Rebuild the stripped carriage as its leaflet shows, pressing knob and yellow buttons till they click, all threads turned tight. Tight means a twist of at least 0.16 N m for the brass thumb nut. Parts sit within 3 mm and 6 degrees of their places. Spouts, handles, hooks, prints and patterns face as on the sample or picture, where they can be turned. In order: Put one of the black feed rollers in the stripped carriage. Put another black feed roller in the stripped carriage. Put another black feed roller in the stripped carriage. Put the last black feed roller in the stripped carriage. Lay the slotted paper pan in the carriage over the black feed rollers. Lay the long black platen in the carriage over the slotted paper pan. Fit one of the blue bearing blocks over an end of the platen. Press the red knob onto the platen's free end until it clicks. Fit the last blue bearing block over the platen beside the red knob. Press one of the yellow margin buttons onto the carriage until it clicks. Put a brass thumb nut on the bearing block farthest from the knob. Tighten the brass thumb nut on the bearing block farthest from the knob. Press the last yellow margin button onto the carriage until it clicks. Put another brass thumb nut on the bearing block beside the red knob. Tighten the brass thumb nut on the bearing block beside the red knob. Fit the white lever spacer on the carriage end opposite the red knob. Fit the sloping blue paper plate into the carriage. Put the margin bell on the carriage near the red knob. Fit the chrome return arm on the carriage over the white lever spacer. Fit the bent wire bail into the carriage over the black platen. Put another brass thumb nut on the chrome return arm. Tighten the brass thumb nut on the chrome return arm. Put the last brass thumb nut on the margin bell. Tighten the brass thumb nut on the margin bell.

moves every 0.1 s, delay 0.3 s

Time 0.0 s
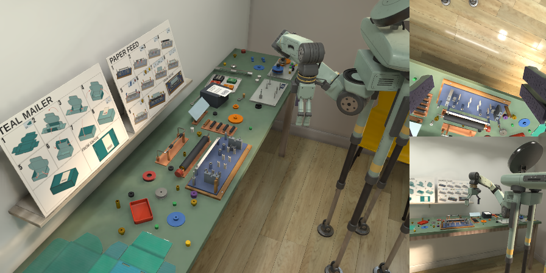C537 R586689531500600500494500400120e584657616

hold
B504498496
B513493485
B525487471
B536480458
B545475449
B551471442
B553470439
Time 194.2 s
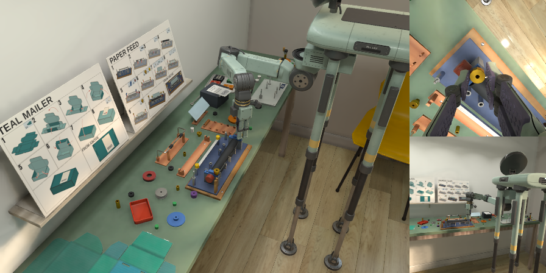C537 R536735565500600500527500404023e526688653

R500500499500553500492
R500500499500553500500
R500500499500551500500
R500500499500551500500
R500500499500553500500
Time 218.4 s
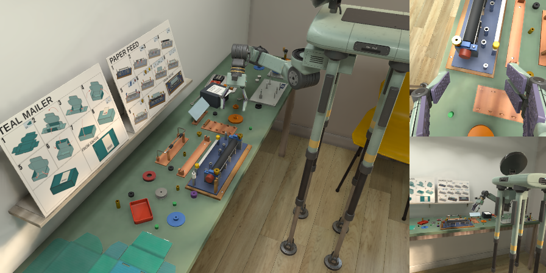C537 R530721593489582444403503524083e569711702

hold
hold
Re506483505
Re514463510
Re518456511
Re518457508
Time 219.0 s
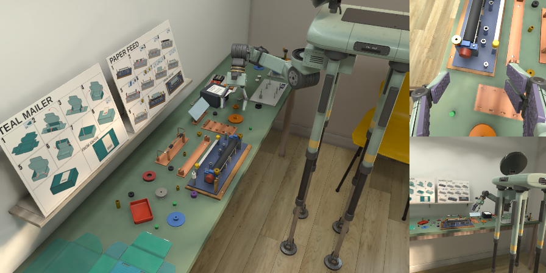C537 R530720593489582444403504524083e570708702

Re518456505
R500500500e517456501
Re517457499
Re516457495
Re515459493
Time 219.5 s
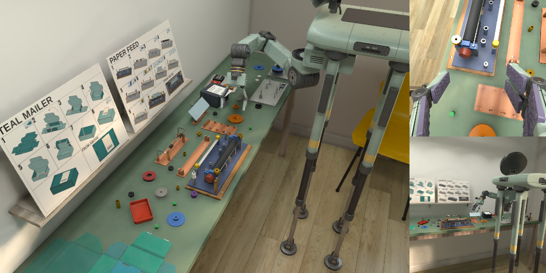C537 R530721593489583445403504525083e579684706

Re515460491
Re514462489
Re513464487
Re510472488
hold
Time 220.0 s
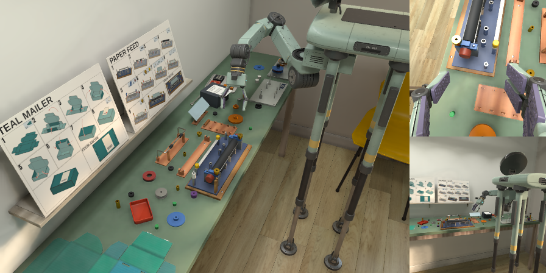C537 R530721593489583445403504525083e587661702

hold
hold
R495500507497502498500e501517509
R489500516494504496500e504535519
R481501528489507493500e510547523
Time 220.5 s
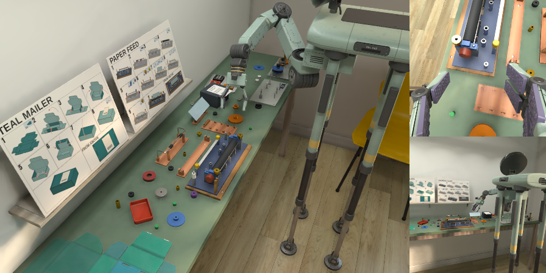C537 R530721593489582444403504525083e590654699

R474502537485510491500
R469502541482512488500
R466502539481512487500
R461502536481511486500
R457503532481510485500
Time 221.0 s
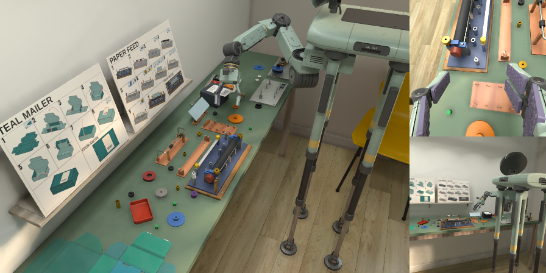C537 R521721607490572431408521534083e595678709

R454503525481508485500
R451504520482507485500
R456509515486506487500
R463513511489505490500e473519490
R478514506494503495500
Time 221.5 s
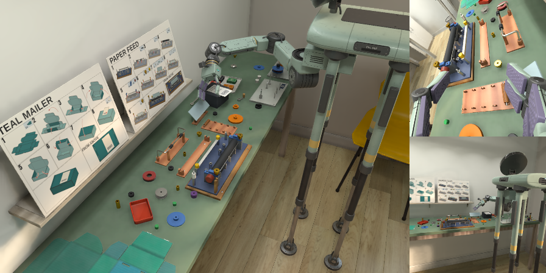C537 R498722624493545411426557535083e585701709

R490513503
R497507501500501500500
hold
R500500499500500500500
hold
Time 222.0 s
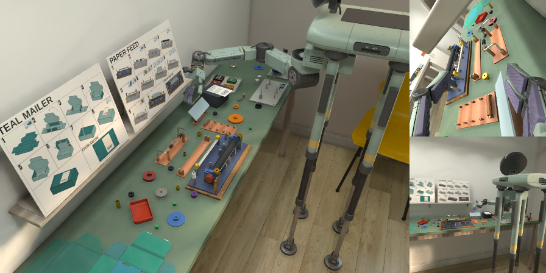C537 R484729629492533406436571530083e577708706

R501501500
R501506501
R501512501
R501517501
R500519500
R500519500
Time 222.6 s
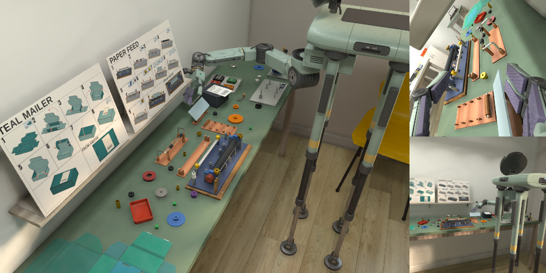C537 R485731629492533406436571530083e578709706

R500519500
R500516500
R500513500
R500508500
hold
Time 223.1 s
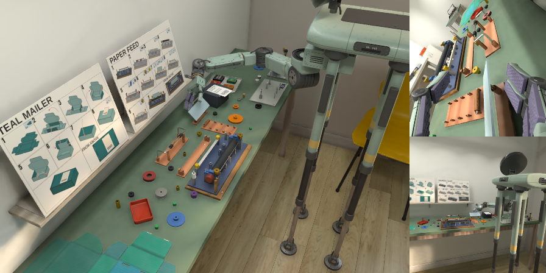C537 R485741629492532406436571530083e578715705

hold
R500499500500500500460
R500500500500500500460
R500500500500500500460
R500500500500500500460
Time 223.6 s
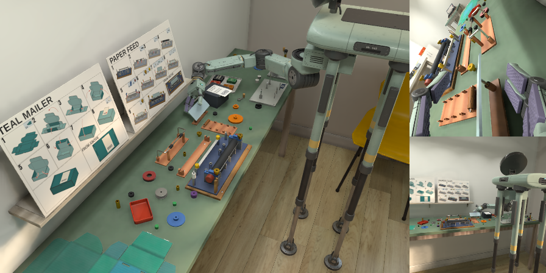C537 R485743629492532406436571530083e578716705

R500500500500500500460
R500500500500500500460
R500500500500500500460
R500500500500500500460
R500500500500500500462
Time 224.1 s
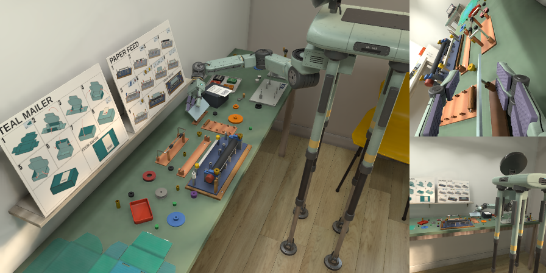C537 R485743629492532406436571530047e578716705

hold
hold
hold
hold
hold
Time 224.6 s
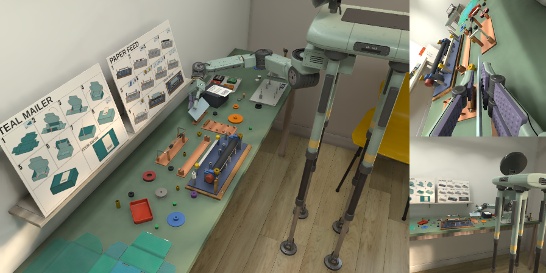C537 R485743629492532406436571530002e578716705

hold
hold
hold
hold
R500492500
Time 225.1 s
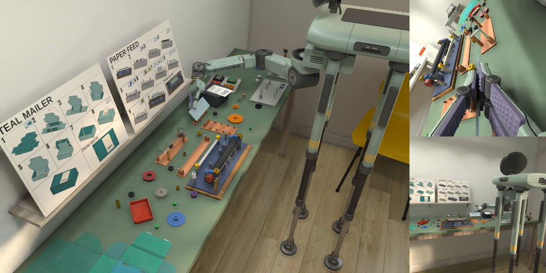C537 R485743629492532406436571530002e578716705

R501483500
R502474499
R506469496e505481505
R519468487
R532470477
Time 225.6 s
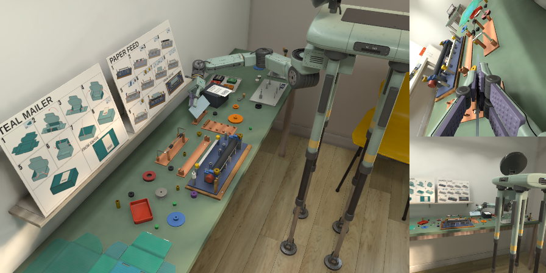C537 R485737628492532406436571530002e578713705

R543476468
R547483462
R540490455
R531493446e500487501
R518496440
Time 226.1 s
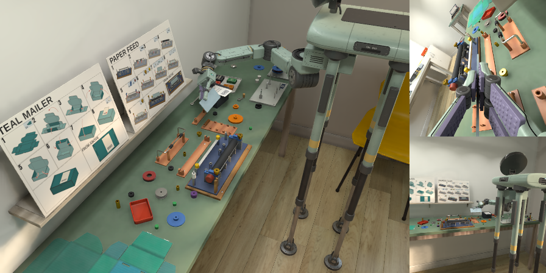C537 R503723615491533406436570530002e590705710

R507498437
R498500436
R492502436
R489502438
R486503437
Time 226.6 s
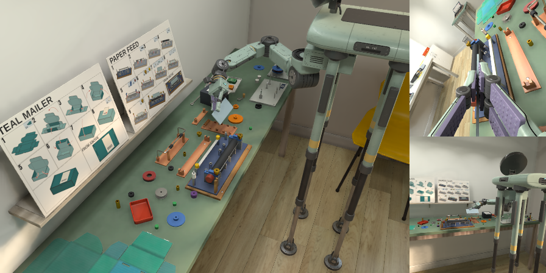C537 R511721583492533406436571530002e578698707

R485505437
R485508441
R488514452
R491518463
R494519480
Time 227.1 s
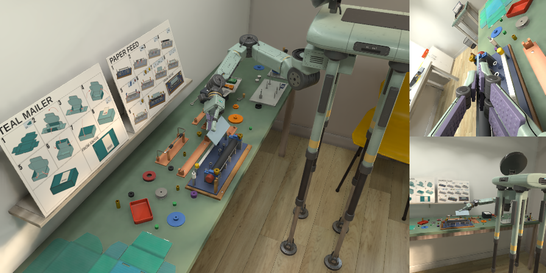C537 R505724550493533406436571529002e549690688

R497516493
R499509499
R499503500
hold
hold
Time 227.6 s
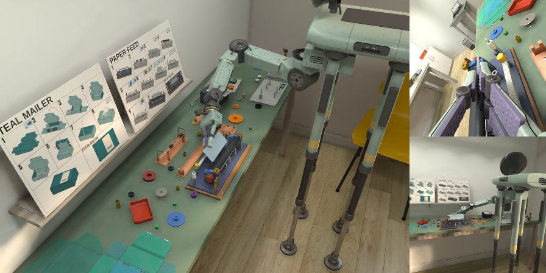C537 R503732539492532406436571530002e541693679

hold
R500501500
R499502500
R499503500
R500504500
R500505500
R500506500
